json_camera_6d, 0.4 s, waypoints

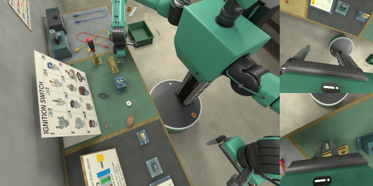R -120 -223 922, -3 44 90, 14 89 -43, 25. L 281 225 467, -3 44 90, -49 -79 37, 110. Base. Camera 765, 3 -44 -90
{"right": {"position": [-0.120, -0.223, 0.922], "rotation": [0.990, -0.111, 0.091, 0.140, 0.891, -0.433], "gripper": 0.025}, "left": {"position": [0.281, 0.225, 0.467], "rotation": [-0.872, 0.430, -0.236, -0.489, -0.791, 0.368], "gripper": 0.110}, "base": [0.000, 0.000, 0.000]}

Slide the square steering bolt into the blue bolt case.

{"right": {"position": [-0.120, -0.216, 0.936], "rotation": [0.990, -0.111, 0.091, 0.140, 0.890, -0.433], "gripper": 0.009}, "left": {"position": [0.280, 0.226, 0.467], "rotation": [-0.872, 0.429, -0.237, -0.489, -0.791, 0.368], "gripper": 0.110}, "base": [0.000, 0.000, 0.000]}
